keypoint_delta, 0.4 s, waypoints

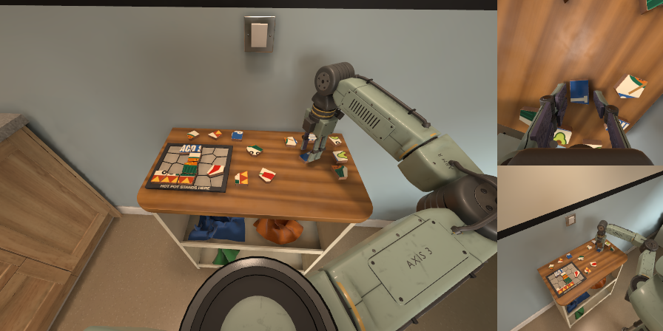R 211 448 469, -1 100 0, -41 0 91, 47. Base. Camera 1341, 0 75 66, 100 0 0

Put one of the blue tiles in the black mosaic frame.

R500516498500499501499499500
